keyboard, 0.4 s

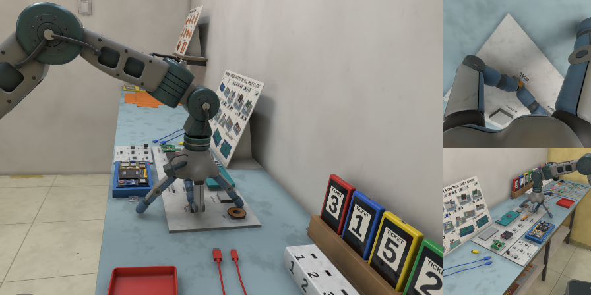R -30 380 653, 1 100 0, -28 0 96, 5, tips 0 -12 128, 119 0 142, 0 12 128, -119 0 142. Camera 389, 3 31 95, 99 -11 0

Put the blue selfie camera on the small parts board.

> a1 r6 w1 z4 index 4 0 -3 ring -4 0 -3
